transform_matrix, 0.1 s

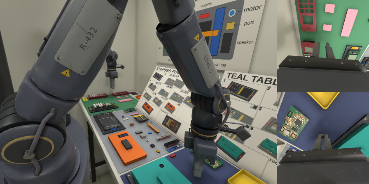R 435 -313 19, 0 0 -100, -70 -71 0, 8. L 458 471 92, 0 0 -100, 0 -100 0, 18. Base. Camera 114 -512 348, 48 83 -28, 87 -50 3
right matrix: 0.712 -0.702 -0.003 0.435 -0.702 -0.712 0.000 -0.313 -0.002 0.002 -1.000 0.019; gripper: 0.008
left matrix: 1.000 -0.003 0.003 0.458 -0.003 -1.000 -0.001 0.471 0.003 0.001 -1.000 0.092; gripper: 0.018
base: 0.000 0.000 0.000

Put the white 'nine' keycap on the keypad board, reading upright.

right matrix: 0.712 -0.702 -0.003 0.435 -0.702 -0.712 0.000 -0.313 -0.002 0.002 -1.000 0.025; gripper: 0.006
left matrix: 1.000 -0.003 0.003 0.458 -0.003 -1.000 -0.001 0.470 0.003 0.001 -1.000 0.092
base: 0.000 0.000 -0.001
